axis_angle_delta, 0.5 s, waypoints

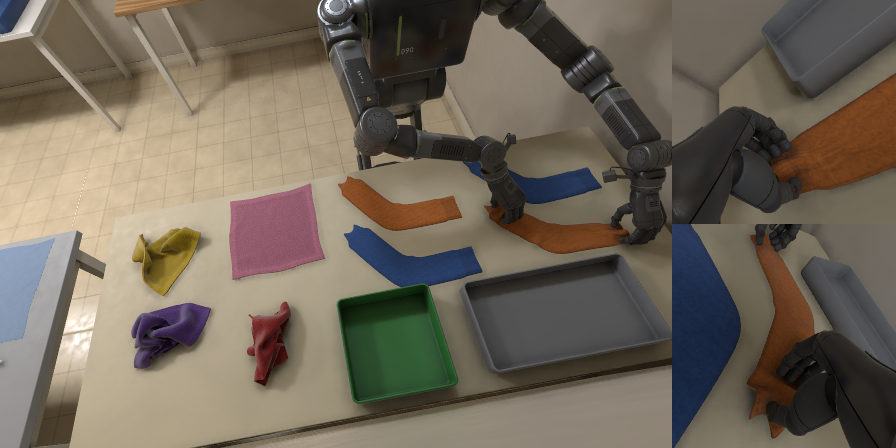R 458 176 15, 0 0 -100, 80 60 0, 32, tips 15 23 124, 21 69 125, 4 70 125, -12 71 122, -28 74 109. L 593 453 15, 0 0 -100, -100 -1 0, 32, tips 15 -23 123, 21 -71 125, 4 -71 125, -12 -72 122, -28 -73 109. Base. Camera 920 -311 910, -50 -1 -87, 15 98 -10

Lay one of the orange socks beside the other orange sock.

right position: 0.0 -0.1 -0.4; rotation: -0.66 0.75 -0.03 0.5; gripper: 0.0; thumb: 0.2 2.7 -0.7; index: 0.0 -1.3 -0.2; middle: 0.0 -0.8 -0.1; ring: 0.0 -0.7 0.0; little: 0.1 -0.8 0.0
left position: -0.1 0.0 -0.5; rotation: 0.19 0.97 -0.12 0.5; gripper: 0.0; thumb: 0.3 -3.1 -0.9; index: 0.0 1.7 -0.4; middle: 0.0 0.9 -0.2; ring: 0.0 0.8 0.0; little: 0.0 0.7 0.0
base: 0.0 0.0 0.0
